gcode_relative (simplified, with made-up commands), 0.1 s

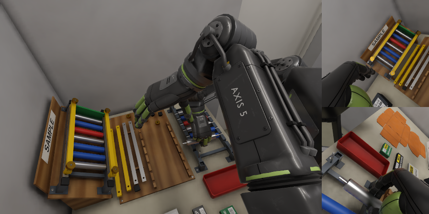R 335 -110 113, 7 -12 -99, -41 90 -13, 18, tips 16 30 124, 23 64 125, 6 63 125, -10 41 57, -22 41 52. L 455 90 460, 0 0 -100, -100 0 0, 96, tips 15 12 123, 21 -106 124, 4 -106 125, -13 -107 122, -28 -104 102. Base. Camera 408 379 782, 14 -70 -70, -99 -13 -6

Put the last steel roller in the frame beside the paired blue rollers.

T1 G91 G1 X-13.1 Y-5.1 Z-12.8 A0.0 B0.0 C0.0 S3.4
T1 M100 (thumb) -0.9 -2.0 1.0
T1 M100 (ring) 0.4 1.4 -1.1
T1 M100 (little) -0.7 1.7 -1.5
